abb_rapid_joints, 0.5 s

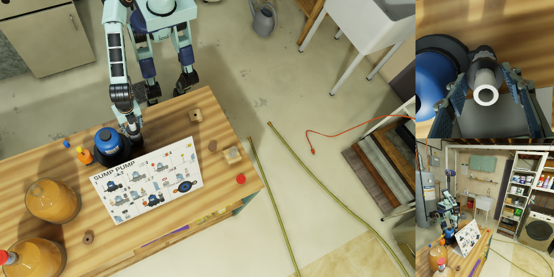R joints 50 59 34 64 149 -66 157, 559 -349 171, 0 1 -100, -11 99 1, 57. Torso joints 396. Base. Camera 1186 -387 1388, -34 24 -91, 42 90 8
MoveAbsJ [50.5,59.1,33.6,64.3,148.9,-65.6,156.6], vmax, fine, tool0;
g_MoveTo 57.3;
Set_torso [395.9];
Set_base [0.0,0.0,0.0];

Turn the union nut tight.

MoveAbsJ [50.5,59.0,33.7,64.4,148.8,-65.5,156.6], vmax, fine, tool0;
g_MoveTo 67.5;
Set_base [0.1,-0.1,0.0];
